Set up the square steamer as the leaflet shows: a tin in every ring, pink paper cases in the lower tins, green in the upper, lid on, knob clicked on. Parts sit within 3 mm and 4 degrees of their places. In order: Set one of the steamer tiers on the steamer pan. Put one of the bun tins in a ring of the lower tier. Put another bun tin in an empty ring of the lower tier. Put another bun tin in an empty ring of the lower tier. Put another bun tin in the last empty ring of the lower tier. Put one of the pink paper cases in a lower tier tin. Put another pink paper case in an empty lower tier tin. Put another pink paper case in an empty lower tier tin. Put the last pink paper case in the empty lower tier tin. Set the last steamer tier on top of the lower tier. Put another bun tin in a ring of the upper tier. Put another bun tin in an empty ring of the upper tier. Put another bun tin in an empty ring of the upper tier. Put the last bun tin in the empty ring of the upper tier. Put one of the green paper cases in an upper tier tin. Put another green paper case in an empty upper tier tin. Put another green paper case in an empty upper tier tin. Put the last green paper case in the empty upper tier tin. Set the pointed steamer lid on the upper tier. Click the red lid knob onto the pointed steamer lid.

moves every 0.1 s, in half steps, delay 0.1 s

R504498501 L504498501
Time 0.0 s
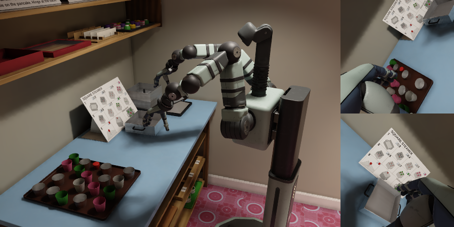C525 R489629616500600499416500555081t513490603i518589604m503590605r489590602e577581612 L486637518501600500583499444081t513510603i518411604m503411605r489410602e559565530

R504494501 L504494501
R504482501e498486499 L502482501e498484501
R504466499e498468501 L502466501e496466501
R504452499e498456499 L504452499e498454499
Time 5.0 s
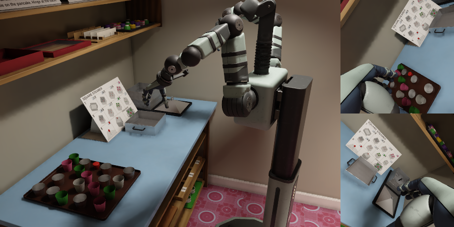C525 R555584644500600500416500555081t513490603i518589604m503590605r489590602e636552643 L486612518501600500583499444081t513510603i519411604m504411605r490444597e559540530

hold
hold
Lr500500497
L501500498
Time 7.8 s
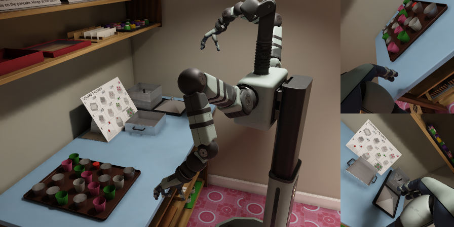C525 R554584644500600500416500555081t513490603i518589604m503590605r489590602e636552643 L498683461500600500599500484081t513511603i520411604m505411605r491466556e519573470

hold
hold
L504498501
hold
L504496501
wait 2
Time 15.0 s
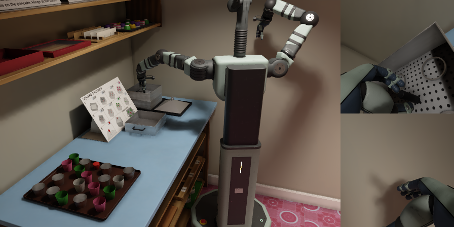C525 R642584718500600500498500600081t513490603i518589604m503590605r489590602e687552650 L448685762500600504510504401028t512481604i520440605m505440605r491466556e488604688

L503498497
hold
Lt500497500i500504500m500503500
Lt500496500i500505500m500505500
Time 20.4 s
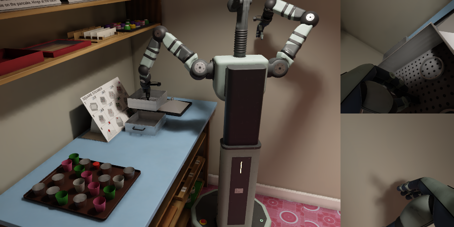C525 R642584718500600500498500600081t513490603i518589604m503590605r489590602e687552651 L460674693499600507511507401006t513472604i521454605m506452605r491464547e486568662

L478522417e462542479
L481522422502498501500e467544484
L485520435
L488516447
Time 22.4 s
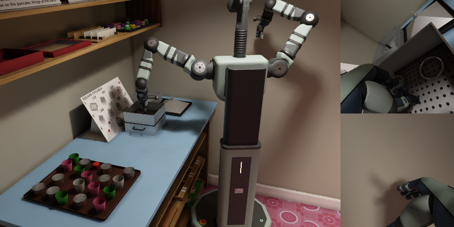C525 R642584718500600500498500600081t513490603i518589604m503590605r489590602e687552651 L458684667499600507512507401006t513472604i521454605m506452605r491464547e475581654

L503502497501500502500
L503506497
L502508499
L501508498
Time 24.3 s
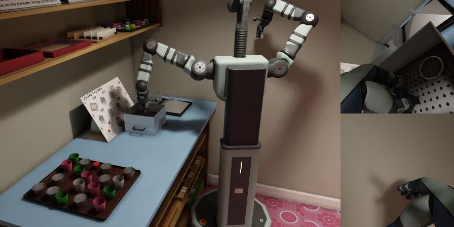C525 R642584718500600500498500600081t513490603i518589604m503590605r489590602e687552651 L458687667498600507512507401011t512474604i521452606m506450605r491464547e473583653

L501490496t500502500i500496500m500497500r500500501
L501478496t500506500i499491500m500494500r500501504
L502462499t500509500i499488500m500491500r500501504
L502450501t500511500i499488500m500489500r500501505
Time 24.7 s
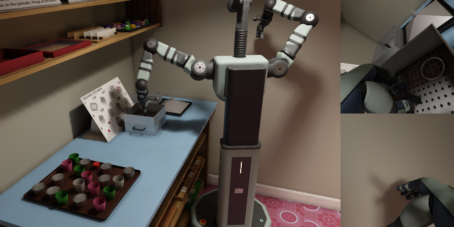C525 R642584718500600500498500600081t513490603i518589604m503590605r489590602e687552651 L458684667498600507512507401021t512479604i521446606m506445605r491465550e474582653

L502448499t500512500i500488500m500489500r500501504
L502458499t500512500i500489500m500489500r500501504
L501474498t500512500i500489500m500489500
L501488496t500510500i500491500m500490500
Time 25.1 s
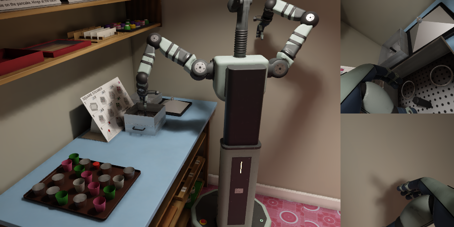C525 R642584718500600500499500600081t513490603i518589604m503590605r489590602e687552651 L458675667498600507512507401049t512493604i520431606m506431605r491466555e478575656

Lt500505500
Lt500501500
hold
B498501501
B492505506
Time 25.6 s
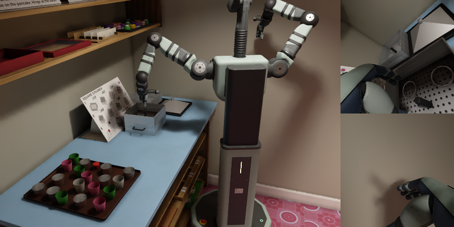C525 R642584718500600500498500600081t513490603i518589604m503590605r489590602e687552651 L458674667498600507512507401063t512499604i520424606m506423605r491466556e479574657

B483511513
B474517520
B466522526
B458527531
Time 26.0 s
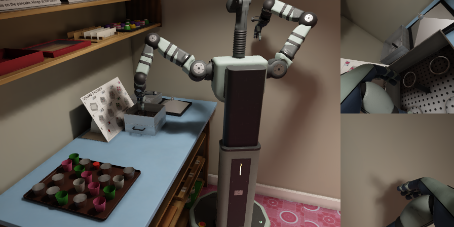C525 R636585715499600499495501600081t513490603i518589604m503590605r489590602e682552647 L454674657498600507515507401063t512499604i520423606m506423605r491466556e474575646

B452530536
B446533540
B443535543
B440536544
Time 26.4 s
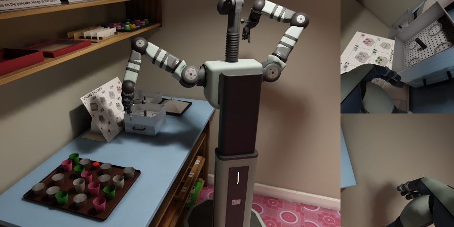C525 R610584695500600500483500599081t513490603i518589604m503590605r489590602e662552633 L436675617497600507527507404063t512499604i520423606m506423605r491466556e456575604

B440536545
B440536545
B444534542
B447533539
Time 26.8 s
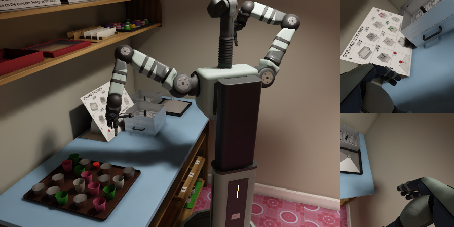C525 R585584670500600500471500596081t513490603i518589604m503590605r489590602e645552616 L423675570496600506539507408063t512499604i520423606m506423605r491466556e445574561

B452530536
B458526532
B466521526
B474517520
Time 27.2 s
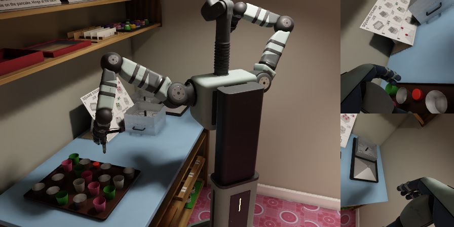C525 R570584652500600500462500593081t513490603i518589604m503590605r489590602e637552606 L418675537496600506547507412063t512499604i520423606m506423605r491466556e441574536

B483511512
B492505506
hold
hold
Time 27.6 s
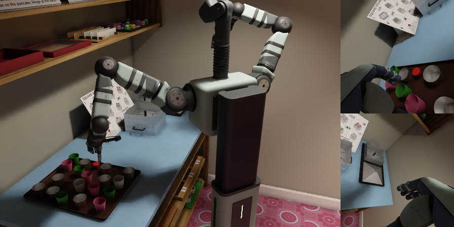C525 R564584642500600500458500591081t513490603i518589604m503590605r489590602e632552599 L417674521496600506551508414063t512499604i520423606m506423605r491466556e440574521

hold
hold
hold
hold
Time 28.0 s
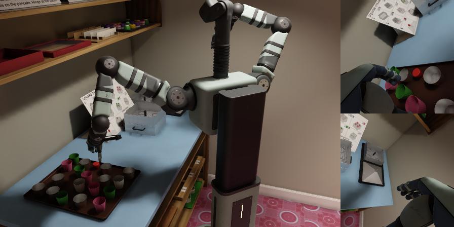C525 R564585644500600499458501591081t513490603i518589604m503590605r489590602e632552600 L417674523495600505551507414063t512499604i520423606m506423605r491466556e439574521

hold
hold
R504500501 L507528498496502499500
L509558492495504496500
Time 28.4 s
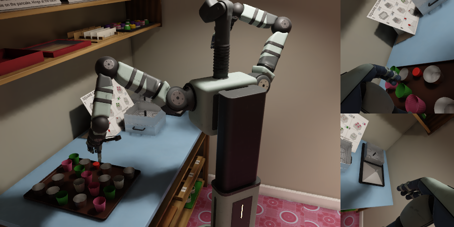C525 R564584644500600500458500591081t513490603i518589604m503590605r489590602e632552600 L417675522495600505551507414063t512499604i520423606m506423605r491466556e439576521

L510578488493504494500
L510578488492504493500
L509562492
L505538497498502499500
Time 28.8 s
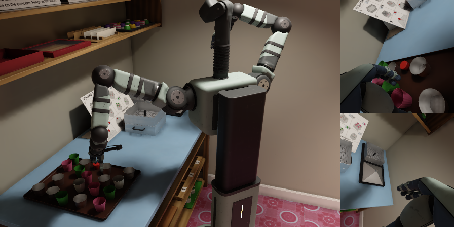C525 R564584643500600500458500591081t513490603i518589604m503590605r489590602e632552599 L418689520500600501548501413063t512499604i520423606m506423605r491466556e435583517

L504516501
hold
L502500499
hold
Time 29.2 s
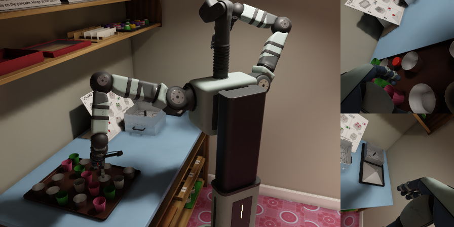C525 R564584643500600500458500591081t513490603i518589604m503590605r489590602e632552600 L419694520500600500548500412063t512499604i520423606m506423605r491466556e434587515

hold
L507502498
L513506498
L515508498
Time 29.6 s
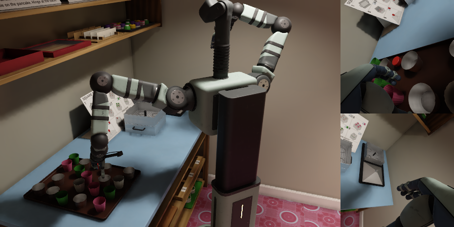C525 R564584643500600500458500591081t513490603i518589604m503590605r489590602e632552600 L419695520500600500548500412063t512499604i520423606m506423605r491466556e434588515

L515510498
L516514496
L516520496
L509528496
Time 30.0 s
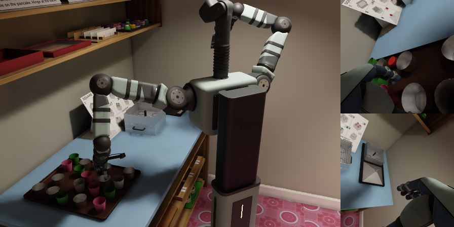C525 R564584643500600500458500591081t513490603i518589604m503590605r489590602e632552600 L422698520500600500548500412063t512499604i520423606m506423605r491466556e433591513

L504532499t501497500m500502500
L502524499t501494500i500503500m500505500
L502514499
L502506501t500495500i500503500m500505500
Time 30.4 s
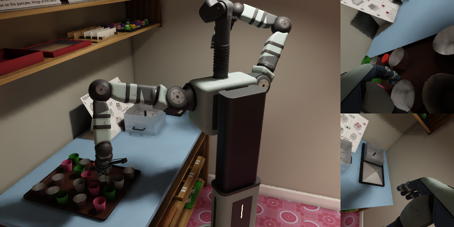C525 R564584643500600500458500591081t513490603i518589604m503590605r489590602e632552600 L423703519500600500548500412059t513496604i520424606m506425605r491466556e433594510

Li500503500
Li500503500
Lt500498500i500499500
Lt500493500i500501500m499504500r500500499
L502494499t500488499i499504500m499506499r500500497
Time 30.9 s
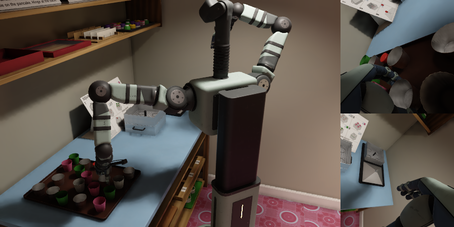C525 R564584643500600500458500591081t513490603i518589604m503590605r489590602e632552600 L423704520500600500548500412050t513491604i520428606m506429605r491466556e433595510

L502476499t500487499i499506500m500507499
L504454501t500490499
L505428512t500493499i500502499m500506499r500500498
L508414529t500495499i500501499m500505499r500500498e519428551
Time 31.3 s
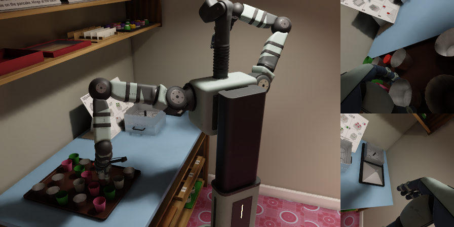C525 R563584643500600500458500591081t513490603i518589604m503590605r489590602e632552600 L423700520500600500548500412045t513488604i520430606m505430605r491466553e433592513

L514432560500502500500t500497500i500500499r500500498
L519460587t500497500i500499500m500504499r500499499
L521476602t500498500m500503500
L519480606r500499501
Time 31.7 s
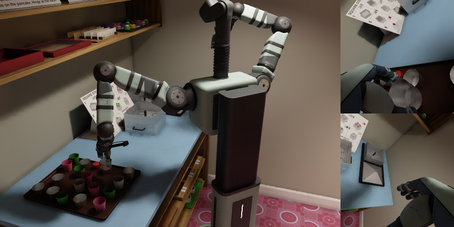C525 R564584643500600500458500591081t513490603i518589604m503590605r489590602e632552600 L425686534500600500547500412047t513490604i520430605m505430605r491466550e438576528

L519482606500502500500r500500502
L521480608t499498500
L521480606r500500502
L523480607t499499500i500499500
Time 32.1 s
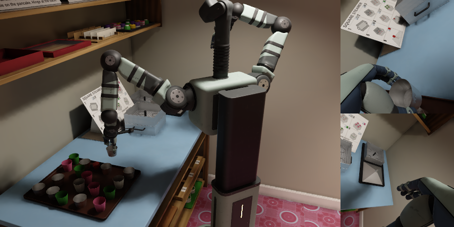C525 R564584643500600500458500591081t513490603i518589604m503590605r489590602e632552599 L428683554500600500546500411048t513490604i520429605m505430606r491466552e443571538

L521480606502502501500m500502500r500500501
L521480606t500498500
L519480607
L519480606500502500500r500500501
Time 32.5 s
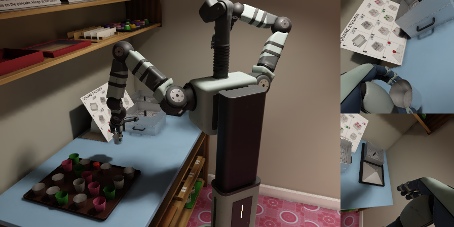C525 R564584644500600500458500591081t513490603i518589604m503590605r489590602e632552599 L433679579500600500545500411049t512490604i520429605m505430606r491466553e456565559

L521480606
L522480604
L522480604
L520480604502502501500
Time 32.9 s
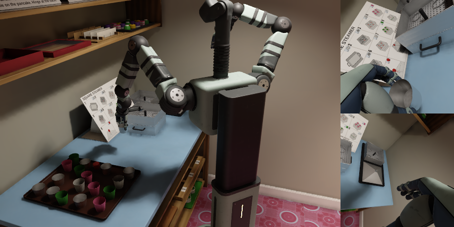C525 R564584644500600500458500591081t513490603i518589604m503590605r489590602e632552599 L436675602500600499545499411049t512490604i520429605m505430606r491466554e471563572

L519482606
L519482606
L519484606
L519486606
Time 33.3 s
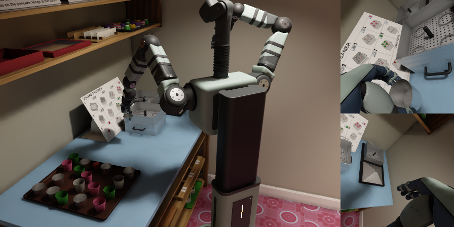C525 R564584644500600500458500591081t513490603i518589604m503590605r489590602e632552599 L440672624500600500544500410049t512490604i520429605m505430606r491466554e481566580

L521492606500502500500
L521494606
L519496606502502501500
L519498606
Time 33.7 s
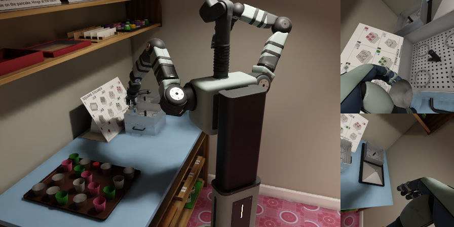C525 R564584644500600500458500591081t513490603i518589604m503590605r489590602e632552599 L444671647500600499543499410049t512490604i520429605m505430606r491466554e484573586

L521498606502502501500
L520498604
L518504603
L518514597502502501500
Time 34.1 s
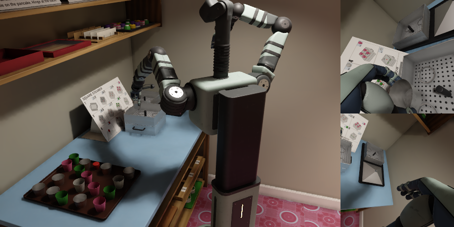C525 R564584644500600500458500591081t513490603i518589604m503590605r489590602e632552599 L448671669500600499542499409049t512490604i520429605m505430606r491466554e484587593

L512536566
L506556531
L502552507
L501534498
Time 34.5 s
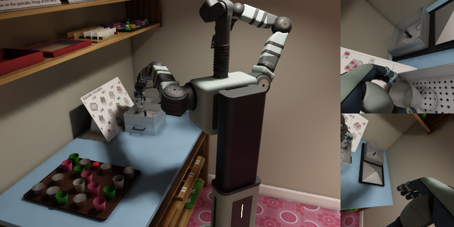C525 R564584644500600499458500591081t513490603i518589604m503590605r489590602e632552599 L450680682500600499542499409049t512490604i520429605m505430606r491466554e483603597

L499514496
L499502498
hold
hold
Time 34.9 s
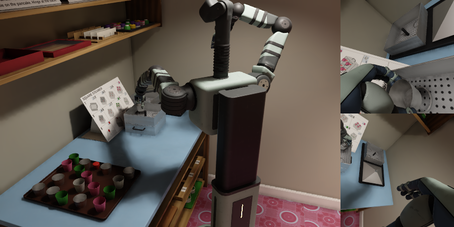C525 R564584643500600500458500591081t513490603i518589604m503590605r489590602e632552599 L450683682500600500542500409049t512490604i520429605m505430606r491466554e482605597

hold
hold
L500498494
L498498493
hold
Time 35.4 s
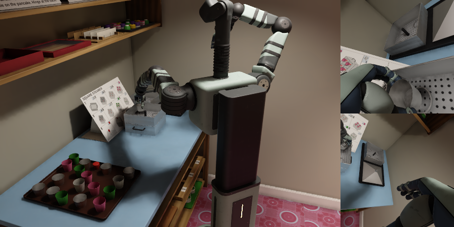C525 R564584644500600499458500591081t513490603i518589604m503590605r489590602e632552599 L450683682500600500542500409049t512490604i520429605m505430606r491466554e482605597

hold
hold
L506512500
L512524501
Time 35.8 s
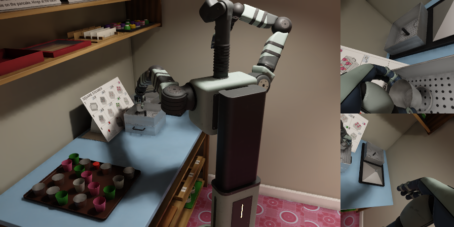C525 R564584644500600500458500591081t513490603i518589604m503590605r489590602e632552599 L450684682500600500542500409049t512490604i520429605m505430606r491466554e482605597

L512526501
L504518499t500499500
L501512496m500501500
Lt500501500m500499500
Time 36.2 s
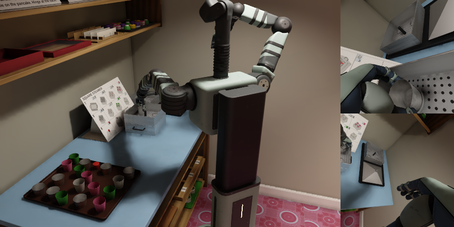C525 R564584644500600499458500591081t513490603i518589604m503590605r489590602e632552599 L451688682500600500542500409049t512491604i520429605m505430606r491466554e483609597

L499500496i500499500
Lt500501500i500498500m500499500
Lt500502500i500498500m500498500
Lt500504500i500496500m500497500
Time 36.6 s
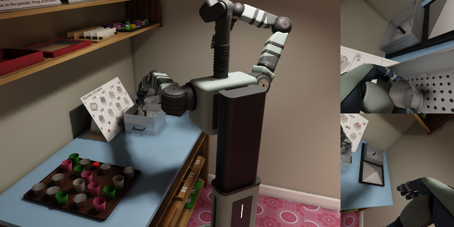C525 R564584644500600500458500591081t513490603i518589604m503590605r489590602e632552599 L451689682500600500542500409052t512492604i520427605m505428606r491466554e483610597

Lt500505500m500496500
Li500499500r500500501
L501492496t500502500
L501470496500496500500t500503500i500498500m500498499
L498446493500492500500i500498500
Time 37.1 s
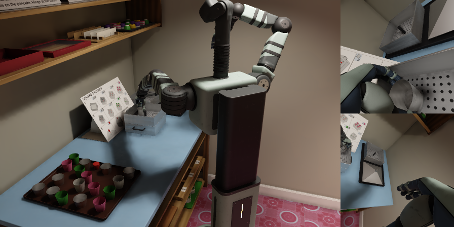C525 R564584644500600499458500591081t513490603i518589604m503590605r489590602e632552599 L451688682500600500542500409059t512496605i520425605m505425606r491466555e483608597

L485436473500484500500r500501500
L472444446500476500500m500499500
L456464421500470500500
L448486408500468500500
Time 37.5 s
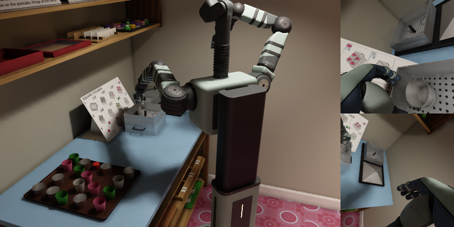C525 R564584644500600499458500591081t513490603i518589604m503590605r489590602e632552599 L447677675500600500554500416063t512499605i520423605m505423605r491466555e485591595

L443498402500466500500e497452482
L439500401500466500500e495460482
L441500402500466500500e490466483
L442498400498466499500e485470481
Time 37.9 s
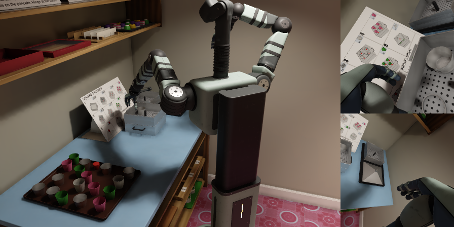C525 R564584644500600500458500591081t513490603i518589604m503590605r489590602e632552599 L437676658500600500570501429063t512499605i520423605m505423605r491466555e484583592

L443500400498466499500
L443502402500468500500
L443504402500468500500
L445508403500468500500
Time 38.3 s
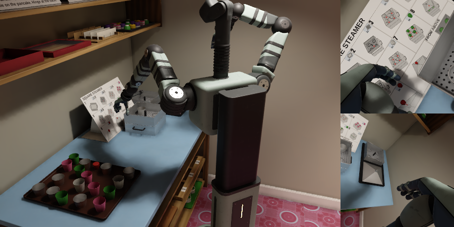C525 R564584644500600499458500591081t513490603i518589604m503590605r489590602e632552599 L425676637500600500585500448063t512499605i520423605m505423605r491467555e481577587

L445510403500466500500
L444510405500466500500
L444510405500468500500
L445510403500468500500
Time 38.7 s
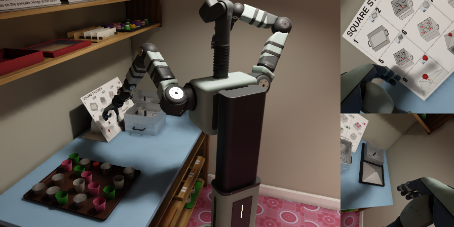C525 R564584644500600500458500591081t513490603i518589604m503590605r489590602e632552599 L412679615500600500596500473063t512499605i520423605m505423605r491466555e472575582

L445510403500466500500
L444510405500466500500
L445510403500466500500
L445510403500468500500
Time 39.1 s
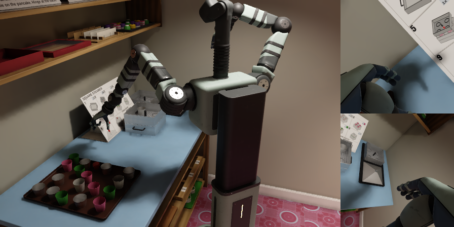C525 R564584643500600500458500591081t513490603i518589604m503590605r489590602e632552599 L402681597500600500600500494063t512499605i520423605m505423605r491466555e465575578

L445510403500468500500
L444510405500468500500
L445510403500466500500e461522476
L445510403500466500500e460524474
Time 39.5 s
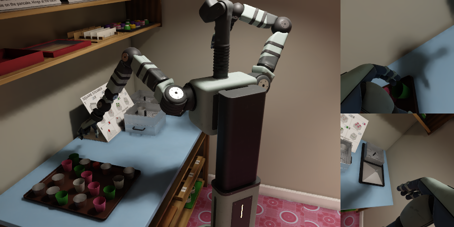C525 R564584643500600500458500591081t513490603i518589604m503590605r489590602e632552599 L389683575500600500598500521063t512499605i520423605m505423605r491466555e454579570

L446510405499468502500
L445508403499466502500
L447510403500466500500
L446510405500468500500
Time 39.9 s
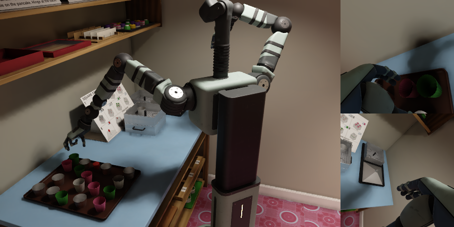C525 R564584644500600500458500591081t513490603i518589604m503590605r489590602e632552599 L379685557500600500591500541063t512499605i520423605m505423605r491467555e447582565

L447508403500468500500
L447508403500466500500
L447508403499466502500
L446510405499468502500
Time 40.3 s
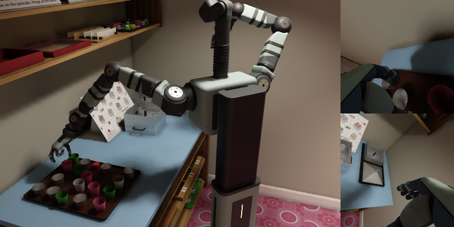C525 R564584643500600500458500591081t513490603i518589604m503590605r489590602e632552599 L366688534500600500577500564063t512499605i520423605m505423605r491467555e437592552

L446510405500468500500
L448510408500468500500
L457510419500470500500
L466510438499476502500
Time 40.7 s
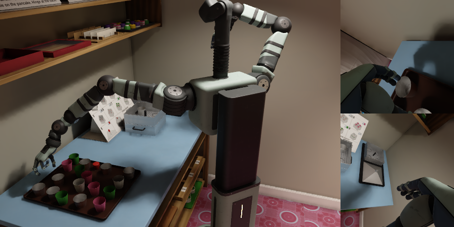C525 R564584643500600500458500591081t513490603i518589604m503590605r489590602e632552599 L354691515501600500560500580063t512499605i520423605m505423605r491467555e431606541

L480514463499486502500
L491516481
L500510494
hold
